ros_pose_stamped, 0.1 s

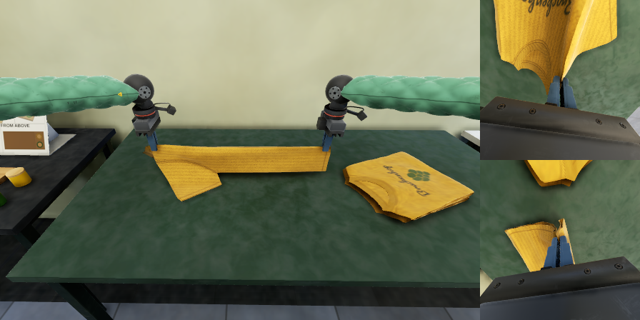R 816 -310 137, -1 0 -100, -100 0 1, 3. L 818 310 139, 0 0 -100, -100 0 0, 4. Base. Head 0 35. Camera 152 0 564, 81 0 -59, 0 -100 0
right_pose: {position: {x: 0.8159, y: -0.3101, z: 0.1368}, orientation: {x: 0.706, y: -0.708, z: -0.002, w: 0.002}}
right_gripper: {position: 0.0034}
left_pose: {position: {x: 0.8179, y: 0.3096, z: 0.1386}, orientation: {x: 0.708, y: -0.707, z: 0.000, w: 0.001}}
left_gripper: {position: 0.0040}
base: {forward: 0.0000, left: 0.0000, turn_left: 0.000}
head: {pan: -0.001, tilt: 0.620}

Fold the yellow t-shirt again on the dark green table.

right_pose: {position: {x: 0.8321, y: -0.3111, z: 0.1581}, orientation: {x: 0.706, y: -0.709, z: 0.000, w: 0.003}}
right_gripper: {position: 0.0020}
left_pose: {position: {x: 0.8342, y: 0.3095, z: 0.1599}, orientation: {x: 0.707, y: -0.707, z: -0.001, w: 0.001}}
left_gripper: {position: 0.0023}
base: {forward: 0.0001, left: -0.0002, turn_left: 0.000}
